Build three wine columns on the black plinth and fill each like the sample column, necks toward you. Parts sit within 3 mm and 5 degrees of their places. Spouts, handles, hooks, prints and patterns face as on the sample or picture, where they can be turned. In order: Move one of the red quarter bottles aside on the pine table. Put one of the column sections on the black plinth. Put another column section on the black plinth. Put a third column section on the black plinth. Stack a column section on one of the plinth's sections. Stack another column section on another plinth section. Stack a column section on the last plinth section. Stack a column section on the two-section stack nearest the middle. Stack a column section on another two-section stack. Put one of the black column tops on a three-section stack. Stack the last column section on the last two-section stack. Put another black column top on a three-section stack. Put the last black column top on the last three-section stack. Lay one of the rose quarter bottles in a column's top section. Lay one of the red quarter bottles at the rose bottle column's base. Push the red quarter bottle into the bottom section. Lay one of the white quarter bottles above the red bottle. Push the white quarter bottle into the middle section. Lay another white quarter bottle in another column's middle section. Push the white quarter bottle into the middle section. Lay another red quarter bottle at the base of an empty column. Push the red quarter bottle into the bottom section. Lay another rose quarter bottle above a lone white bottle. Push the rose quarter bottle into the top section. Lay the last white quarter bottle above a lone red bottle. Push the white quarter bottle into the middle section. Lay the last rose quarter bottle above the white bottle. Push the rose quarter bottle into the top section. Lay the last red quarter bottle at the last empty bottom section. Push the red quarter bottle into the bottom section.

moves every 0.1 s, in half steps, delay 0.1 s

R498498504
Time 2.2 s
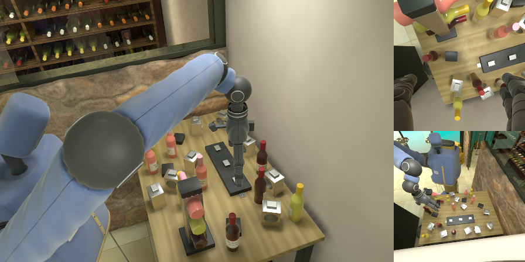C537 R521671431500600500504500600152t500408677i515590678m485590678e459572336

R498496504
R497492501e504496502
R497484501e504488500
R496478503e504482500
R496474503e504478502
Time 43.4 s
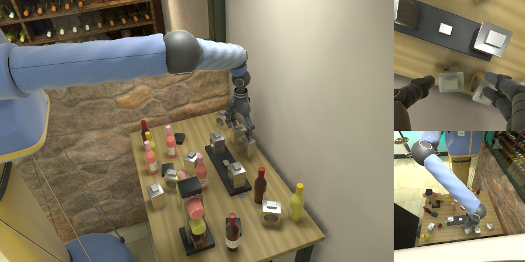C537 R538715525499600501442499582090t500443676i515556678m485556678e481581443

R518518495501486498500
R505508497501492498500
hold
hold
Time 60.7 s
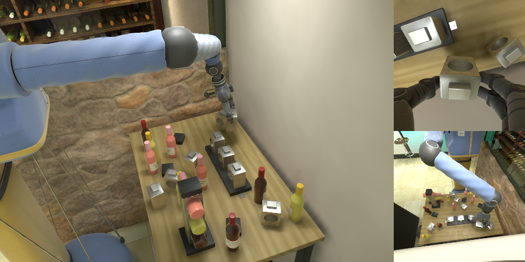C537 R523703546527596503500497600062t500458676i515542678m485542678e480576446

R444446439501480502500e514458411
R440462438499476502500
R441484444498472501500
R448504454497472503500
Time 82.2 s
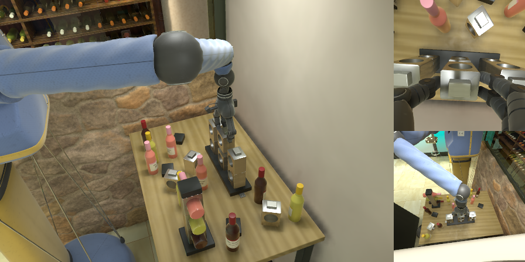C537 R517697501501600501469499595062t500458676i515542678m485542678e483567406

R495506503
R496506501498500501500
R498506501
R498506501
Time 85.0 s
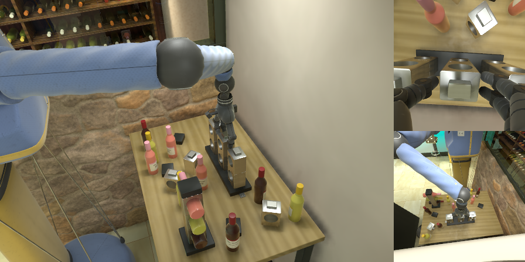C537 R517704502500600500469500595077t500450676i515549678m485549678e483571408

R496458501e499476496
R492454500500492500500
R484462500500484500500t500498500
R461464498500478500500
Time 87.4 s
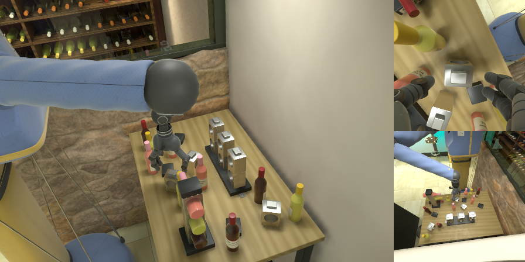C537 R458718476500600500404500528091t500442676i515556678m485556678e480574387

R500512500t500505500i500495500
R500524500t500505500i500495500m500495500e501518498
R498532501t500505500i500495500m500495500e502522501
R498538501t500505500i500495500m500495500e502524501
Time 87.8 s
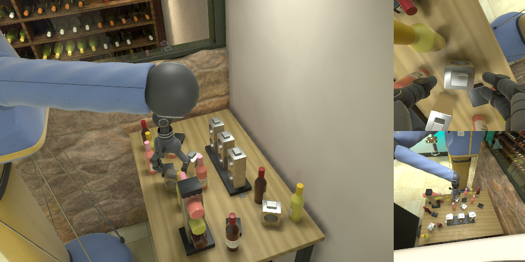C537 R458723476500600500404500528080t500448676i515551678m485550678e481578388

R498534501t500505500i500495500m500495500
R498526501t500505500i500495500m500495500
R496520501t500505500i500495500m500495500
R498510501502500499500t500505500i500495500m500495500
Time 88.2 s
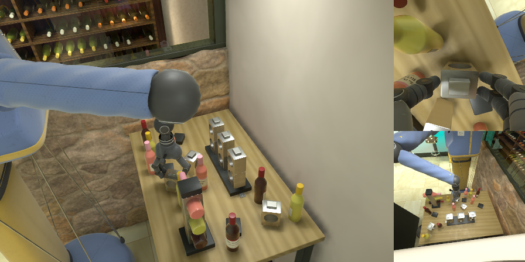C537 R458730476500600500404500528068t500454676i515545678m485544678e481582389

Rt500505500i500495500m500495500
Rt500499500i500499500m500500501
Rt500507499i500495499m500495499
Rt500516497i500489498m500488498
Rt500523495i500484497m500483497
Rt500521495
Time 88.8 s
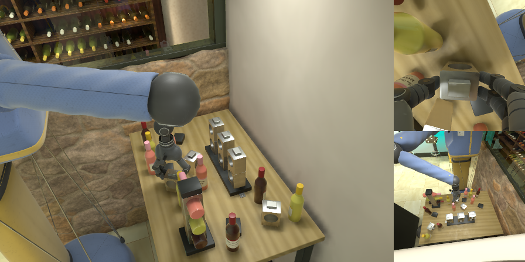C537 R458731476500600501404500528062t500457676i515542678m485542678e480583389

Rt500522495i500483497m500482497
hold
R498498501
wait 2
R499474502498504499500
R501446504498508499500
R510420515501516498500e501450490
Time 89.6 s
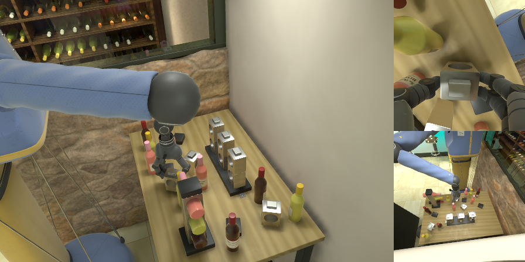C537 R458725476500600500405500531062t500457676i515542678m485542678e480580388

R521406522501524498500e499440496
R535404532501526498500e499442504
R543410539498526499500e501448513
R551414541498528499500e500452515
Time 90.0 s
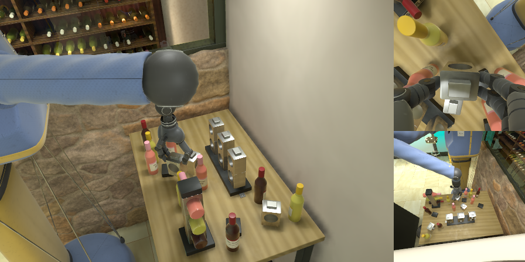C537 R466706482502600501412501548062t500457676i515542678m485542678e480567389

R555416542501528498500e498452514
R554420538501526498500e497454510
R559418535501526498500
R566424531500528500500
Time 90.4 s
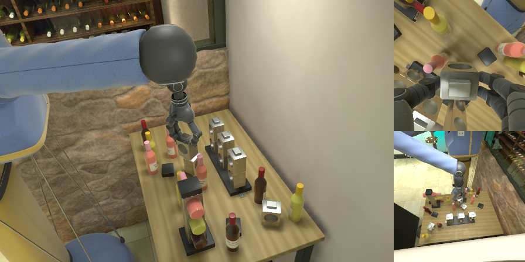C537 R479688490503600501424502565062t500457676i515542678m485542678e480556392

R572430531500530500500
R581442529500530500500e500478523
R590454529500530500500e502482532
R592468528500530500500e504494532
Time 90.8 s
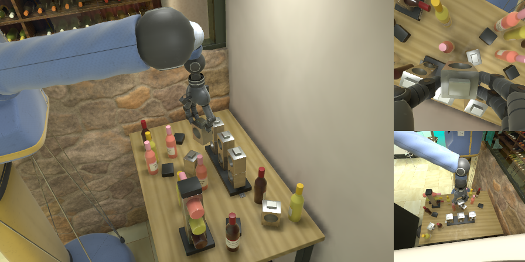C537 R497676496502600500441501581062t500457676i515542678m485542678e480550396

R590480527500532500500e506506539
R577492521500532500500
R560502517501530498500
R533510509501524498500
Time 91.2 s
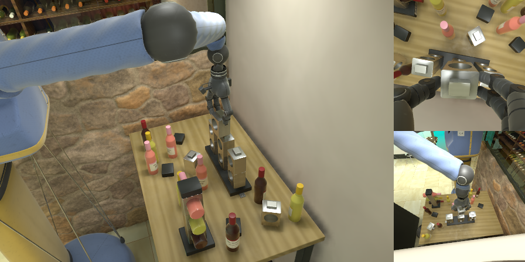C537 R515674501500600500463500593062t500457676i515542678m485542678e481552403

R512512503501516498500
R500506500499508498500
R496500501
hold
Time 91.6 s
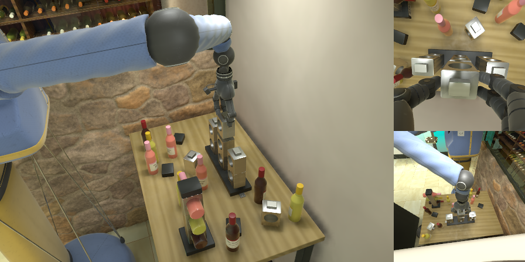C537 R517676501501600500470501595062t500457676i515542678m485542678e481554405

hold
hold
hold
R498500501
R497506503
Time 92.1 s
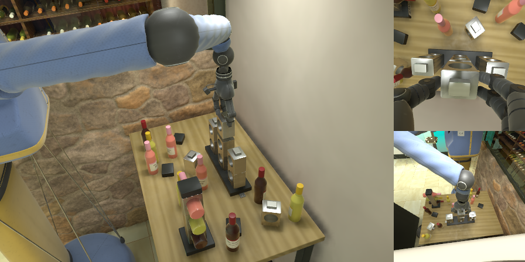C537 R517677502501600500470501595062t500457676i515542678m485542678e481555405

R497508503
R498506501502498499500
R498504501
R496504499500500500500
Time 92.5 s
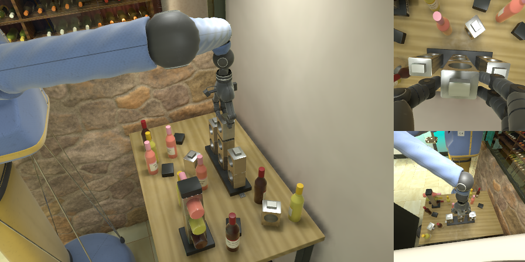C537 R517679502501600501469500595062t500457676i515542678m485542678e482556404

R496504501
R497506503
R497506503
R498506501
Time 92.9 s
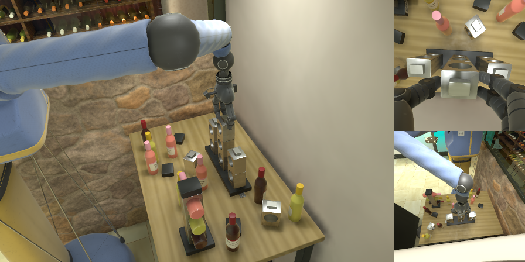C537 R517681502501600500469500595062t500457676i515542678m485542678e482557405

R498506499
R498496501
hold
hold
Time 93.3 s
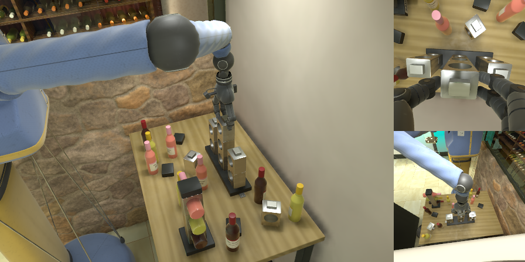C537 R517681502501600501469500595062t500457676i515542678m485542678e482558405

hold
hold
hold
R496478501
R496462501
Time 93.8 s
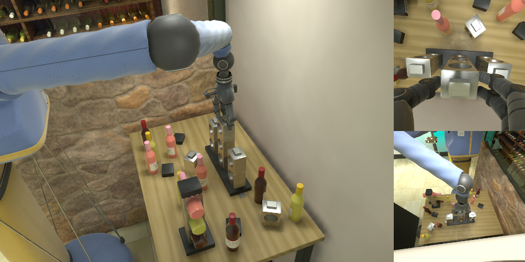C537 R517681502501600501469500595062t500457676i515542678m485542678e482557404

R498468501
hold
hold
hold
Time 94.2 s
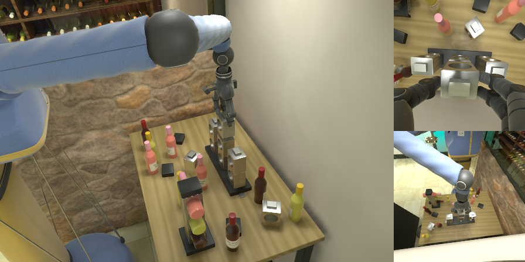C537 R517676502501600500469500595062t500457676i515542678m485542678e481555404

R496498501
R496502501
R496506501501502498500
R496506501
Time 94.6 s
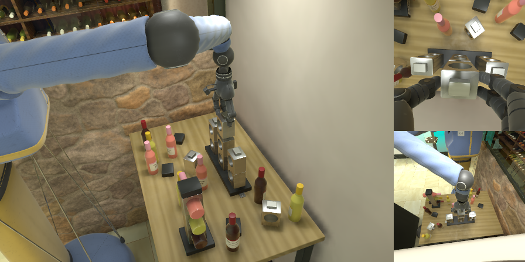C537 R517677502501600500469500595062t500457676i515542678m485542678e482556404

R496504501
R498504501
R498506501
R498506501
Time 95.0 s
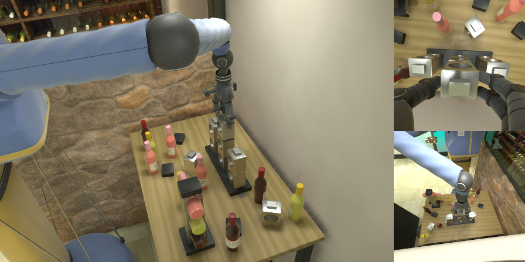C537 R517679502502600501470500595062t500457676i515542678m485542678e482557404

R496506501
R496506501
R496504501
hold
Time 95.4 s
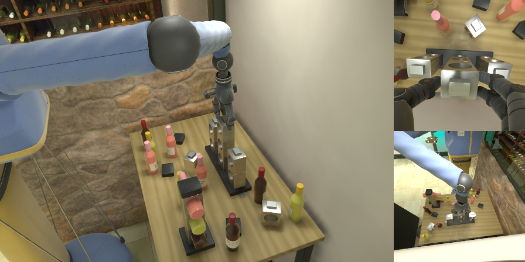C537 R517681502502600501470500595062t500457676i515542678m485542678e482558404

hold
R498502501t500518496i500486498m500485497
R498504501t500508499i500494499m500494499
Rt500499500i500501500m500501500
Rt500498500i500502500m500502500
Rt500497500i500503500m500503500
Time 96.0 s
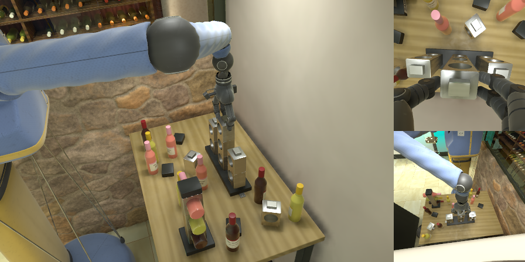C537 R517681502502600501470500595065t500455676i515543678m485543678e482559404

Rt500497500i500504500m500504500
Rt500493500i500508500m500508500
Ri500506500
Rm500504500
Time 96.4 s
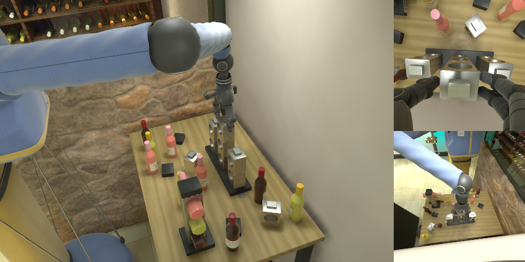C537 R517682502502600501470500595076t500450676i515549678m485549678e482559404

R496494501
hold
hold
hold
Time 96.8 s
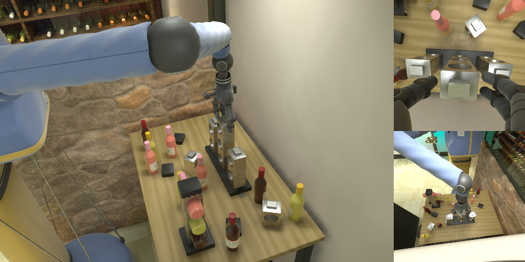C537 R517682502502600501470500595081t500448676i515551678m485551678e482559404

R495478503t500495500i500506500m500505500
R496456501500498500500e497476497
R499448496502490499500e494470484
R503452488507484498500m500502500e493476467
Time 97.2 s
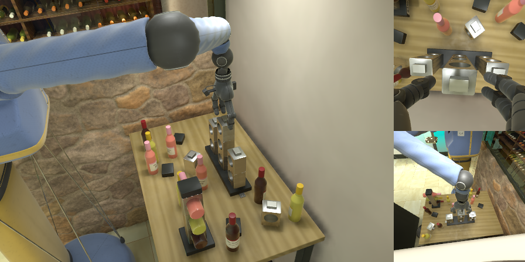C537 R517675501502600502467499594090t500443676i515556678m485555678e481554402

R510460470511478499500
R520466451513474497500
R528480429513472497500
R534496414513472497500
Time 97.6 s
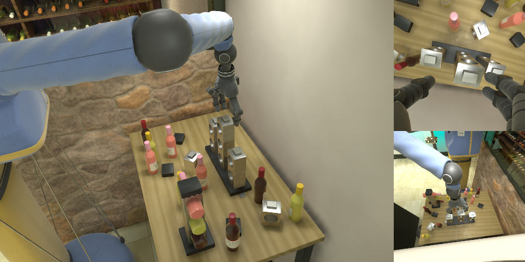C537 R521668491503599511449492586091t500443676i515556678m485556678e478551385

R536512408514472496500e474516399
R534522408514474496500e472520405
R531532411512476495500e474528416
R530542413510476493500e474536422
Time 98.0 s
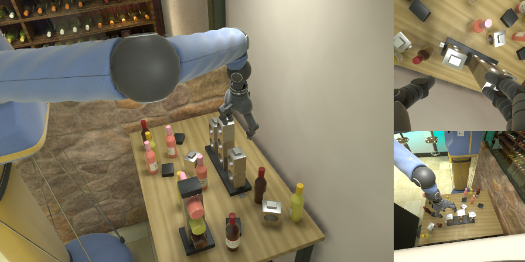C537 R530673471503598521433486573091t500443676i515556678m485556678e472555364

R529552417510476493500e475536433
R529556419511476491500
R528560421509476490500
R529562425510476488500
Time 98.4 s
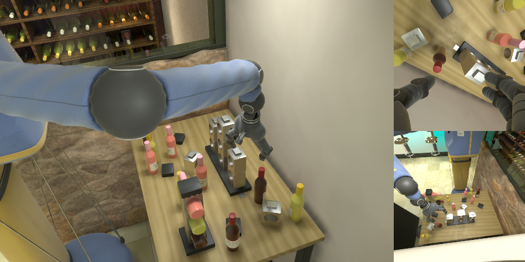C537 R537686452504596529420486558091t500443676i515556678m485556678e466562350

R532566430508476488500
R536564431508478488500e489534474
R539566434508478486500
R540568437508476486500
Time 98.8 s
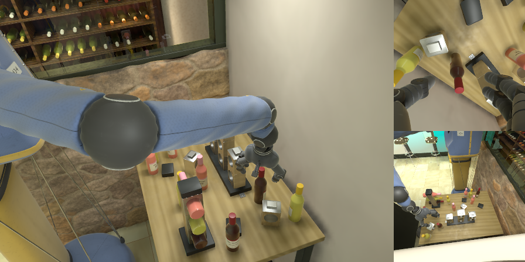C537 R546701437506593536409490541091t500443676i515556678m485556678e463570344

R538570444509474484500
R531568455509474484500
R518558472506478485500
R507540490503484488500
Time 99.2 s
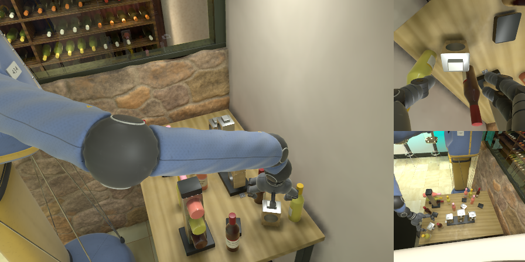C537 R553716427508590542403498522091t500443676i515556678m485556678e463579343

R500516500
hold
R498496501
hold
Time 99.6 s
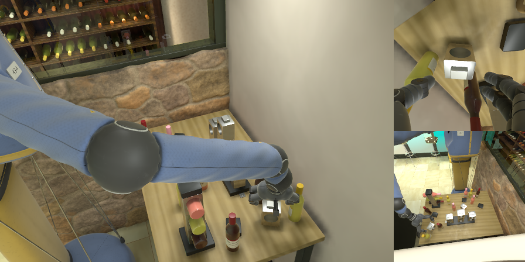C537 R553719427509590543402500519091t500443676i515556678m485556678e463580343

hold
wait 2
R499496504
hold
hold
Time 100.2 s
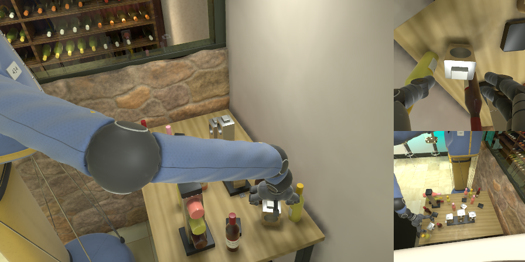C537 R554719427509590543402500519091t500443676i515556678m485556678e463580343

hold
R496510499t500506500i500494500m500495500e505508512
R496524499e510516517
R496534499500498500500t500505500i500494500m500495500
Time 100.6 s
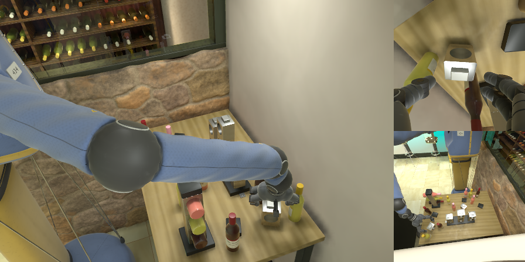C537 R553722427509590543402500519083t500447676i515552678m485553678e463581345

R498536501t500505500i500495500m500495500
R498534501t500505500i500495500m500495500
R496528499t500505500i500495500m500495500
R496516501t500505500i500495500m500495500
